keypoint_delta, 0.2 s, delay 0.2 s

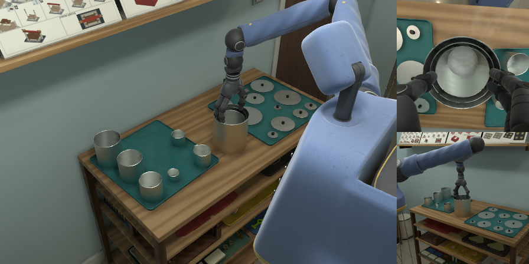R 139 1054 1455, 0 100 0, -75 0 -66, 104, tips 0 -64 177, 15 63 178, -15 62 178. Base. Camera 2081, 0 63 78, 100 1 0

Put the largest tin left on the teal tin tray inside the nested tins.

R501484499502499503496499497t500500500i500500500m500501500 B500500500
